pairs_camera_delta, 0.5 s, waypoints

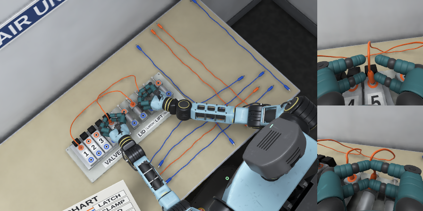R -87 -53 1734, -87 -33 38, 45 -83 31, 0, tips 19 -5 109, 19 6 110, -19 4 105, -19 -7 107. L -218 49 1704, -57 -68 47, 82 -52 24, 13, tips 19 15 109, 19 -15 109, -19 -15 109, -19 15 109. Base. Camera 1703, -4 -33 -94

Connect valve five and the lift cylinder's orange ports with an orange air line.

R: position x=+0 y=+0 z=+1 thumb thumb_x=+0 thumb_y=+13 thumb_z=-12 index index_x=+0 index_y=-19 index_z=-19 middle middle_x=+0 middle_y=-12 middle_z=-10 ring ring_x=+0 ring_y=+14 ring_z=-13 | L: position x=-4 y=-4 z=+1 rotation rx=+4.5 ry=+3.3 rz=-1.8 grip=-1 thumb thumb_x=+0 thumb_y=+1 thumb_z=+0 index index_x=+0 index_y=-1 index_z=+0 middle middle_x=+0 middle_y=+0 middle_z=+0 ring ring_x=+0 ring_y=+0 ring_z=+0 | base forward=+0 left=+0 turn_left=+0.0
